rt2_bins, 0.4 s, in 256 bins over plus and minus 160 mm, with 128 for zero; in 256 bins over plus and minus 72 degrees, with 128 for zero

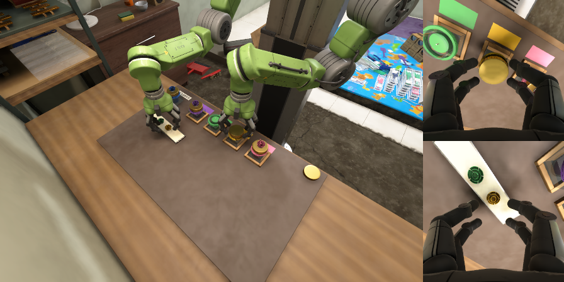R 475 -171 65, 0 0 -100, -78 62 0, 45, tips 19 -30 147, 18 31 146, -18 29 147, -18 -30 147. L 335 51 84, 0 0 -100, -41 91 0, 49, tips 18 33 146, 18 -33 146, -18 -33 146, -18 33 146. Base. Camera 697 276 606, -42 -40 -81, -66 75 -3

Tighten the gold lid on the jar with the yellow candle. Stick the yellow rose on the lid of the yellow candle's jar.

0 128 128 128 128 128 128 165 128 128 128 128 128 128 128 128 128 128 128 128 128 128 127 128 128 208 154 128 128 128 128 128 128 128 128 128 128 128 128 128 128 128
